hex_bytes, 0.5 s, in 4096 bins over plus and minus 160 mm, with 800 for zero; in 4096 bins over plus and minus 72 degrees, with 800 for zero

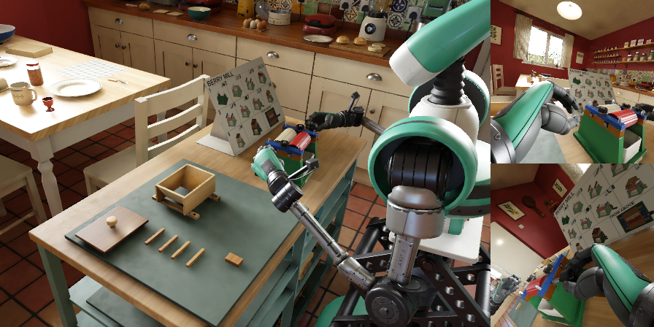R 292 623 1297, -52 10 -85, -85 -4 52, 16, tips 16 29 124, 26 62 126, 6 58 125, -10 43 56, -22 42 51. L 118 582 991, 23 43 87, 70 55 -45, 7, tips 15 -35 124, 23 -57 125, 6 -58 125, -10 -40 66, -22 -39 60. Base. Camera 738, 3 52 85, 100 -5 0

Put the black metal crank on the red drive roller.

7D67F98937FF8047FFFD8800800800800800800800800800800800800800800800855957B2B7E279A8A5E408007E97FC80080080080080080080180F7FF800800800800800800
